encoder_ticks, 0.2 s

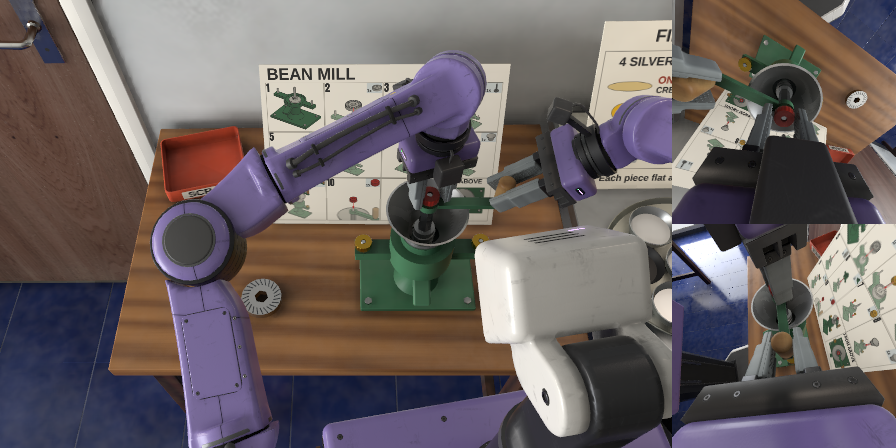R joints 151 69 45 122 -18 -61 151, 431 -133 265, 14 75 -64, 98 -18 0, 27. L joints 112 11 96 83 -24 -127 -52, 449 -35 262, 0 0 -100, -13 99 0, 34. Torso joints 627. Base. Camera -34 160 979, 54 -6 -84, -16 -99 -3
3762,2831,2559,3440,1847,1357,3764,27,3318,2172,3136,2991,1770,599,1459,34,627,0,0,2048

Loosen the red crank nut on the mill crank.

3761,2832,2559,3440,1845,1359,3762,0,3227,2157,3240,2994,1760,472,1135,34,628,0,0,2048
